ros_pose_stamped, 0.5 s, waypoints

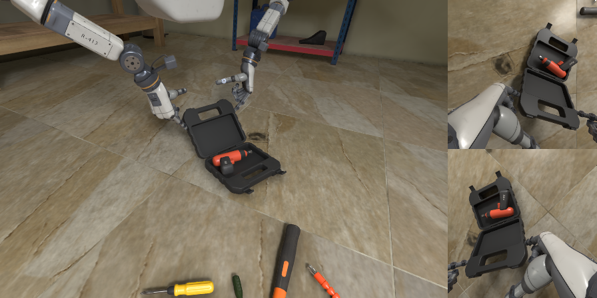R 143 -98 160, -31 83 -47, 45 -31 -84, 73, tips 15 -12 123, 15 107 123, 6 44 75, -10 40 66, -22 39 59. L 140 81 160, -29 -83 -48, -45 -33 83, 71, tips 15 12 123, 14 -105 123, 6 -44 74, -10 -40 66, -21 -39 60. Camera 763 -429 490, -64 51 -57, 61 79 2
right_pose: {position: {x: 0.1430, y: -0.0985, z: 0.1604}, orientation: {x: -0.809, y: -0.286, z: 0.010, w: 0.514}}
right_gripper: {position: 0.0726}
right_thumb: {thumb_x: 0.0145, thumb_y: -0.0124, thumb_z: 0.1229}
right_index: {index_x: 0.0146, index_y: 0.1068, index_z: 0.1232}
right_middle: {middle_x: 0.0060, middle_y: 0.0436, middle_z: 0.0747}
right_ring: {ring_x: -0.0099, ring_y: 0.0401, ring_z: 0.0664}
right_little: {little_x: -0.0217, little_y: 0.0387, little_z: 0.0593}
left_pose: {position: {x: 0.1400, y: 0.0807, z: 0.1604}, orientation: {x: 0.814, y: -0.279, z: -0.004, w: 0.510}}
left_gripper: {position: 0.0714}
left_thumb: {thumb_x: 0.0151, thumb_y: 0.0119, thumb_z: 0.1231}
left_index: {index_x: 0.0141, index_y: -0.1053, index_z: 0.1233}
left_middle: {middle_x: 0.0060, middle_y: -0.0438, middle_z: 0.0739}
left_ring: {ring_x: -0.0098, ring_y: -0.0400, ring_z: 0.0660}
left_little: {little_x: -0.0214, little_y: -0.0391, little_z: 0.0598}

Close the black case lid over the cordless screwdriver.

right_pose: {position: {x: 0.1329, y: -0.0943, z: 0.1514}, orientation: {x: -0.804, y: -0.289, z: 0.010, w: 0.520}}
right_gripper: {position: 0.0700}
right_thumb: {thumb_x: 0.0146, thumb_y: -0.0125, thumb_z: 0.1232}
right_index: {index_x: 0.0177, index_y: 0.1035, index_z: 0.1246}
right_middle: {middle_x: 0.0058, middle_y: 0.0434, middle_z: 0.0744}
right_ring: {ring_x: -0.0102, ring_y: 0.0403, ring_z: 0.0662}
right_little: {little_x: -0.0215, little_y: 0.0388, little_z: 0.0593}
left_pose: {position: {x: 0.1306, y: 0.0764, z: 0.1522}, orientation: {x: 0.808, y: -0.283, z: -0.005, w: 0.516}}
left_gripper: {position: 0.0560}
left_thumb: {thumb_x: 0.0149, thumb_y: 0.0119, thumb_z: 0.1231}
left_index: {index_x: 0.0185, index_y: -0.0958, index_z: 0.1267}
left_middle: {middle_x: 0.0060, middle_y: -0.0438, middle_z: 0.0740}
left_ring: {ring_x: -0.0098, ring_y: -0.0400, ring_z: 0.0655}
left_little: {little_x: -0.0212, little_y: -0.0391, little_z: 0.0594}
